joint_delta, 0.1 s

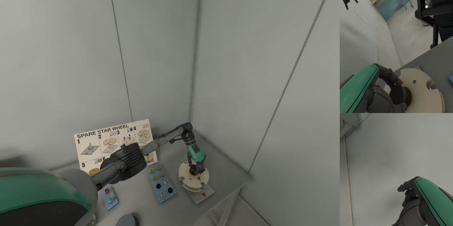R joints -30 23 78 130 68 -87 -45, 211 -566 1134, 17 -33 -93, 98 15 13, 64, tips 15 -7 124, 15 101 125, 6 44 74, -10 41 66, -21 39 60. L joints 58 18 -49 47 84 -94 -100, 519 129 957, 1 0 -100, 47 88 0, 34, tips 16 -22 124, 24 -70 125, 6 -72 125, -10 -43 56, -22 -42 51. Torso joints 397. Base. Head 28 25. Camera 86 44 1489, 80 42 -43, 47 -88 0

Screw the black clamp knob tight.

R500500501500501499500500t500499500i500500500m500500500r500500499l500500500 L531465482431494465416485t499476493i499510498m500511497r500500500l500500500 B500500500
